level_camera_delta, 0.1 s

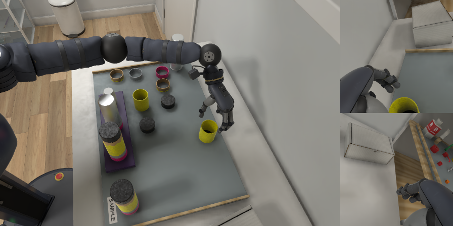R -158 519 -69, 0 100 0, 98 0 -22, 96, tips 15 -12 123, 21 106 124, 4 106 125, -13 107 122, -28 104 102. L 157 656 415, -23 94 -25, -74 1 68, 68, tips 15 -5 125, 24 -88 125, 6 -88 125, -10 -40 66, -22 -39 59. Base. Camera 772, 2 83 56, 100 -2 0

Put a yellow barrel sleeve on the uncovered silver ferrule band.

R500500500 L500514500500500500501t500500500i500499500m500500500r500500499l500500500 B500500500
